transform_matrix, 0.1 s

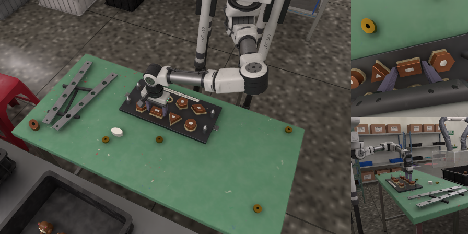R 560 -296 39, 0 0 -100, -25 -97 0, 65. Base. Camera 1272 -88 1023, -57 -10 -81, -18 98 0
matrix: 0.968 -0.250 -0.002 0.560 -0.250 -0.968 0.004 -0.296 -0.003 -0.003 -1.000 0.039; gripper: 0.065
base: 0.000 0.000 0.000

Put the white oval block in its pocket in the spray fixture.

matrix: 0.968 -0.250 -0.002 0.560 -0.250 -0.968 0.005 -0.296 -0.003 -0.004 -1.000 0.050; gripper: 0.044
